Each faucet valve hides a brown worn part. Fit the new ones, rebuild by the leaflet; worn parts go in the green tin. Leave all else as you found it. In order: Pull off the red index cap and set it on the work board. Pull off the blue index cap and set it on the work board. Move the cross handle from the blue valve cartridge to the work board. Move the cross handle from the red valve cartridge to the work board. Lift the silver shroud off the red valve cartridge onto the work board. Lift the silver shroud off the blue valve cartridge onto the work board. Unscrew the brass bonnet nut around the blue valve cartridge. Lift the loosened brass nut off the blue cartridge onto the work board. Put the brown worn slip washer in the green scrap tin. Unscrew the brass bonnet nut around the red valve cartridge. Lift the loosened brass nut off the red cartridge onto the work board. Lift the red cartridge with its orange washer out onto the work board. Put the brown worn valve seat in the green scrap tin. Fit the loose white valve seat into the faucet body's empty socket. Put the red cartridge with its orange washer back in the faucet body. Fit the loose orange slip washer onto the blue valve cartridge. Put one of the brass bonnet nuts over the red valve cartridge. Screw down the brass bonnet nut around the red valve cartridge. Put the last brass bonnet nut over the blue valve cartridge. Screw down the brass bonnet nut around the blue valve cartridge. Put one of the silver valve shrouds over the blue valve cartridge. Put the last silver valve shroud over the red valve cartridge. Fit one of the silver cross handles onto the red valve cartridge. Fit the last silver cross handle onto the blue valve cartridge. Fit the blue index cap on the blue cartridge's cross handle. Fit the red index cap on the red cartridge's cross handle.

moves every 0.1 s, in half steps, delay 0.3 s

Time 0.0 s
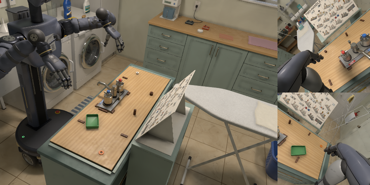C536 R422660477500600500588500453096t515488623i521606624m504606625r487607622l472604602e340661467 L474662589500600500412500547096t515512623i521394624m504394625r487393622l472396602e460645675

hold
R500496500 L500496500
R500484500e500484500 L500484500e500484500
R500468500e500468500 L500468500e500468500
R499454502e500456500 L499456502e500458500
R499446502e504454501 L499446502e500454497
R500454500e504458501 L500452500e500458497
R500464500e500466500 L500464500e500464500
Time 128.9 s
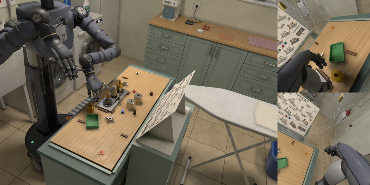C536 R436631455500600500584500445096t515488623i521606624m504606625r487607622l472604602e354632452 L458703510501600500436501576040t516480624i523425626m507425625r490459566l479461560e479670601

L565470543
L551494532
L533514520
L515518509
hold
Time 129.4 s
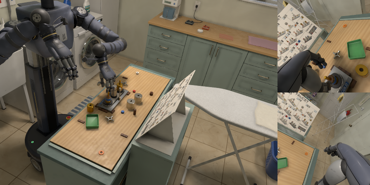C536 R436631455500600500584500445096t515488623i521606624m504606625r487607622l472604602e354632452 L474693520500600500436500576043t515482624i523424626m507424625r490459566l479461560e486664612

hold
hold
L499524502i500501500
L499548502t500495500i500503500m500502500r500500499l500500499
L499560502t500500501i500501500m500501500r500501500l499500500
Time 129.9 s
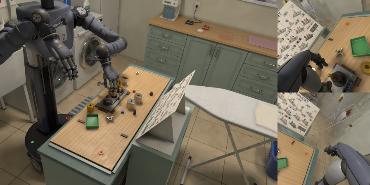C536 R436631455500600500584500445096t515488623i521606624m504606625r487607622l472604602e354632452 L477696522500600500436500577043t515482624i523424626m507424625r490459566l479461560e486665616

L500554500t500496500i500502500m500503500r500500499l500500499
L500542500t500501500i501500500m500501500r500500501l500500501
L500526500
L500512500500500500500i500499500m500499500
hold
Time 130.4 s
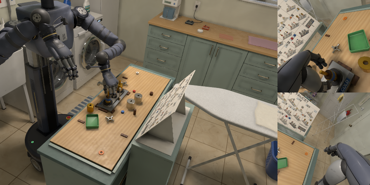C536 R436631455500600500584500445096t515488623i521606624m504606625r487607622l472604602e354632452 L477708522500600500436500577038t515479624i523426626m507426625r490460565l479461559e484670618

hold
Lt500496500i500505500m500504500
Lt500488500i500513500m500512500
Lm500512500
Lt500496499i500502499m500502499r500500499l500500499
Lt500494498i499501499m499501498r500500497l501500497
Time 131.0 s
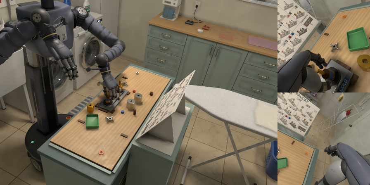C536 R436631455500600500584500445096t515488623i521606624m504606625r487607622l472604602e354632452 L477710522500600500436500577039t515480624i524426626m507426625r490460566l479461560e483672618

Li499500499
Lt500493498i499504499m500504499r500500497l501500497
Lt500494499r500500497l500500497
Lr500500497
Lr500500497l500500498
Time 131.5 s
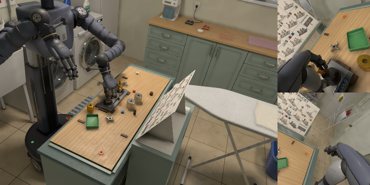C536 R436631455500600500584500445096t515488623i521606624m504606625r487607622l472604602e354632452 L477710522500600500436500577023t515472624i523434625m506433625r490460564l479461557e483672618

Lr500500497l500499498
L500500500r500499498
L500494500
L500486500
L500476500r499499499l500499499e508484496
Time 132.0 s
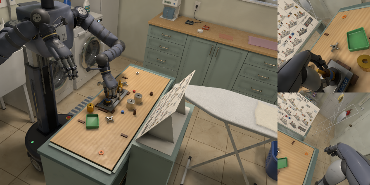C536 R436631455500600500584500445096t515488623i521606624m504606625r487607622l472604602e354632452 L477710522500600500436500577022t515472624i523435625m506434625r490460560l479461554e483672618

L500474500t500497500i500502500m500502500
L500482500r500499500l500499500
Lr500500501l500500501
Lt500495499i500503500
hold
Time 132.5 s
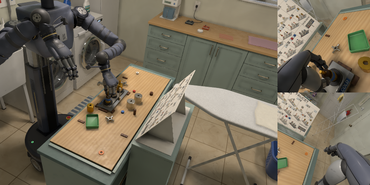C536 R436631455500600500584500445096t515488623i521606624m504606625r487607622l472604602e354632452 L477706522500600500436500577022t515472624i523435625m506434625r490458558l478459552e484669618

L500496500
L500478500
L500456500t501495499r500500501l501501501
L498440496500504500500
L493438489500508500500
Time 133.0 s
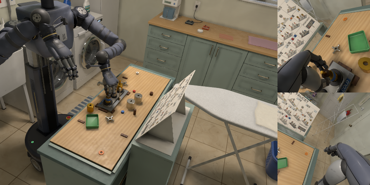C536 R436631455500600500584500445096t515488623i521606624m504606625r487607622l472604602e354632452 L477705522500600500436500577022t515472624i524435626m506434625r490458559l478459553e485668617

L483452467500512500500
L471476440502516501500
L461502417502518501500e483490427
L454520406500518500500e474496422
L452532405498516499500
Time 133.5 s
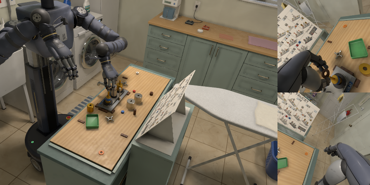C536 R436631455500600500584500445096t515488623i521606624m504606625r487607622l472604602e354632452 L474691517500600500441500581022t515472624i524435626m506434625r490459560l479460554e486663609

L453542408498516499500
L456554413498516499500t501494499m500503500
L460562421497516500500i499503499
L469566438497518500500m500503499r500500499
L479562458498516499500l500499499e475506473
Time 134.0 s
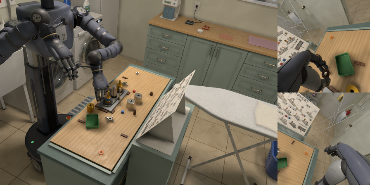C536 R436631455500600500584500445096t515488623i521606624m504606625r487607622l472604602e354632452 L463698492500600501454499589022t515472624i524435626m506434625r490459560l479460554e476664588

L490542480498510499500e491498485
hold
Li500503499m500502499
Lt500495499l501500501
Lr500500501
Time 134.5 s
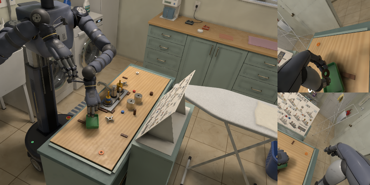C536 R436631455500600500584500445096t515488623i521606624m504606625r487607622l472604602e354632452 L457712480500600501466499594022t515472625i523435626m506435625r490459559l478459553e470665581

hold
L500512500e500498500
L499534502e502496501
L499548502e500502500
L499552502e494512501
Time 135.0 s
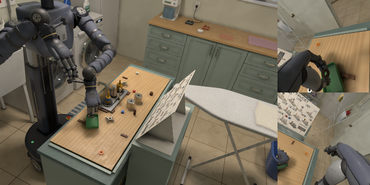C536 R436631455500600500584500445096t515488623i521606624m504606625r487607622l472604602e354632452 L457712480500600500466500594022t515472625i524435625m507435625r490459560l479459554e470666581

L499542502
L499530502499500502500
L502516501t500498500i500501500m500501500
L502508501500500500500t499500500i500501500m500501500
Lt500501500i500498500m500498500
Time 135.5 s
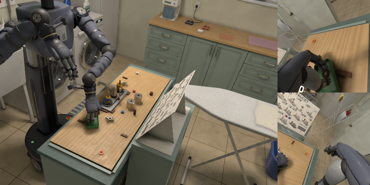C536 R436631455500600500584500445096t515488623i521606624m504606625r487607622l472604602e354632452 L456724480500600500466500594022t515472625i524435625m507435625r490459560l479459554e469668582

Lt500502500i500497500m500497500
Lt500504500i500496500m500496500
Li500497500
Lt501504500
hold
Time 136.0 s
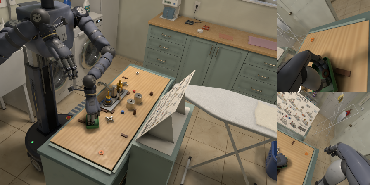C536 R436631455500600500584500445096t515488623i521606624m504606625r487607622l472604602e354632452 L457725481500600500466500594026t515473625i524433626m507432625r490459560l479459554e469668582

L500486500t501509500i500493500m500494500r500500502l500500502
L500462500t500513499i500490500m500490500r500501503l500502503
L505440509500502500500t500509500r500502503e528462506
L512428527500504500500t500503500r500501503l500501503e541456522
L522428547500504500500t500499500e548464542
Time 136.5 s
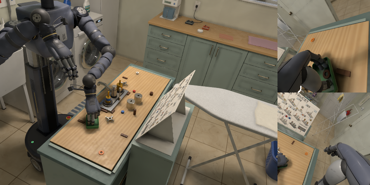C536 R436631455500600500584500445096t515488623i521606624m504606625r487607622l472604602e354632452 L456722481500600500466500594044t515483625i524425626m507425626r490459562l479460556e469667582

L531434567500504500500r500500502e552472560
L537444579502506501500l500500501e552476573
L541454585r500500501e549478581
L541460587502504501500
L541464590
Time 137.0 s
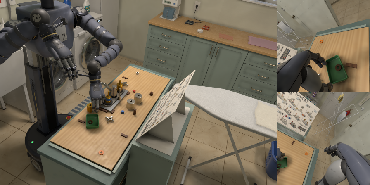C536 R436631455500600500584500445096t515488623i521606624m504606625r487607622l472604602e354632452 L463704494500600500469500595051t515486624i524421626m507420626r490460565l478461559e482658594

L543470591502504501500
L545474593
L545476593500504500500e519476600
L543480594500504500500
L545484595502504501500
